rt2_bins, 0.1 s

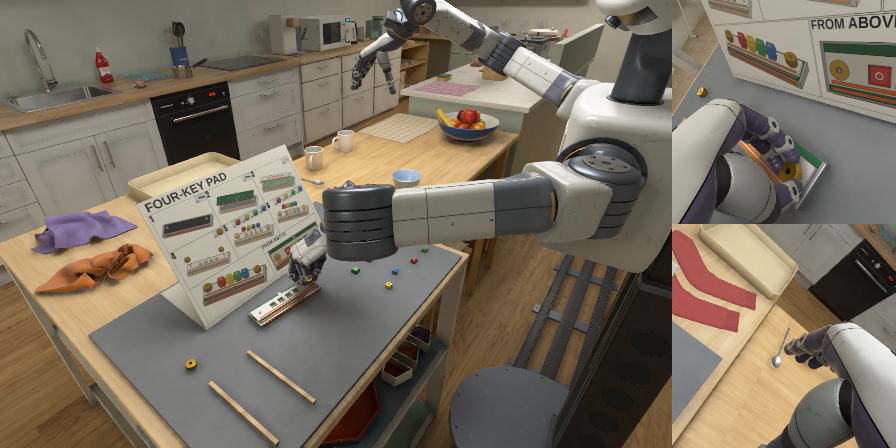R 615 -108 402, 0 0 -100, 100 0 0, 96, tips 15 -12 123, 21 106 124, 4 106 125, -13 107 122, -28 104 102. L 558 290 46, 0 0 -100, -62 -78 0, 11, tips 15 -35 123, 24 -61 125, 6 -60 124, -10 -42 58, -22 -41 53. Base. Camera 99 828 633, 49 -70 -53, -83 -56 -3

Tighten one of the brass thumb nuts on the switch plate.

0 128 128 128 128 128 128 0 128 128 128 128 128 128 128 128 128 128 128 128 128 128 128 128 128 128 128 129 86 255 127 132 130 128 126 129 128 127 129 128 128 127 128 127 127 128 128 128
